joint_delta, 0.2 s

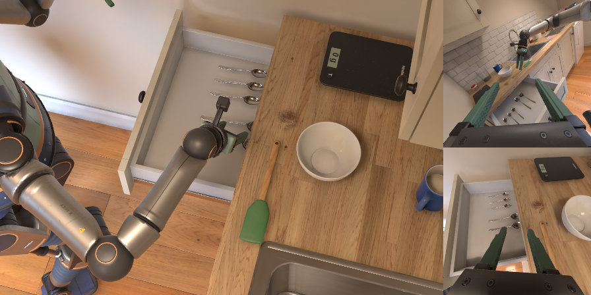R joints 87 78 -82 106 -87 56 -3, 516 -327 245, 55 33 -77, 51 -86 0, 46. L joints 42 7 4 108 85 -98 129, 449 57 384, 14 -97 -21, -93 -5 -37, 80. Torso joints 328. Camera 82 -1012 1740, 23 39 -89, 86 -50 0

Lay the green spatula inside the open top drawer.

R470538515415619496293500
